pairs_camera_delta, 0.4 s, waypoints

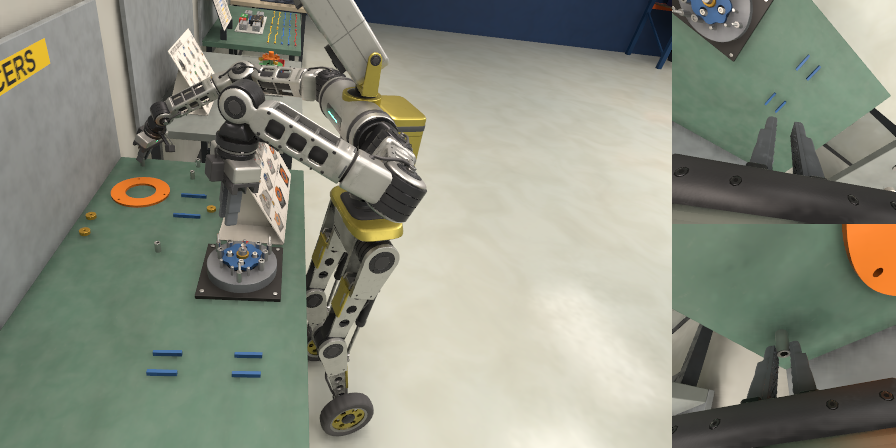R -676 -233 1592, -55 58 60, -33 50 -80, 15. L -194 -17 819, -22 84 50, 52 53 -66, 18. Base. Camera 824, 12 -82 -56

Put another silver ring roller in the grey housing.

R: position x=+16 y=-15 z=-20 rotation rx=+0.0 ry=+0.0 rz=+0.0 grip=-15 | base forward=+0 left=+0 turn_left=+0.0
